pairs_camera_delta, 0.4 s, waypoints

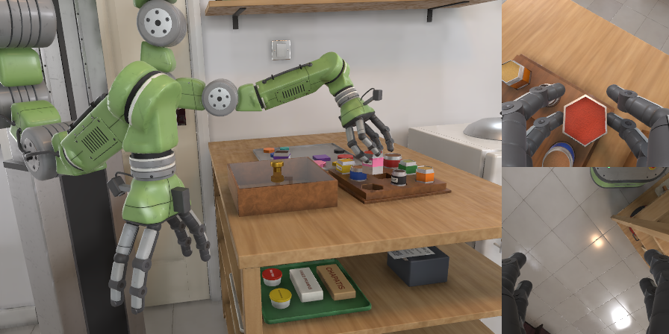R -125 154 582, 4 96 27, 49 -25 83, 126, tips 18 -74 147, 18 74 147, -18 74 147, -18 -74 147. L 324 -38 1026, 43 88 -19, -73 22 -64, 45, tips 18 31 146, 18 -31 147, -18 -31 146, -18 31 147. Base. Camera 1226, -4 -96 -27

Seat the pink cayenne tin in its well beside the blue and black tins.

R: position x=+0 y=+0 z=+0 | L: position x=+4 y=+26 z=+8 grip=+1 thumb thumb_x=+0 thumb_y=+0 thumb_z=+0 index index_x=+0 index_y=+0 index_z=+0 middle middle_x=+0 middle_y=+9 middle_z=-2 ring ring_x=+0 ring_y=-9 ring_z=-2 | base forward=+0 left=+0 turn_left=+0.0
